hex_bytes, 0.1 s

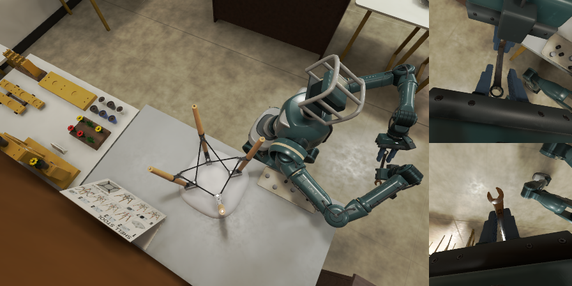R 697 1077 289, 13 96 24, -98 8 18, 14. L 702 1031 354, -3 86 -51, -98 7 18, 28. Base. Camera 2003, -5 91 40, 100 6 0

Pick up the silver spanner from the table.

800800800800800800FFD8047F48938047D97EFBEB800800800
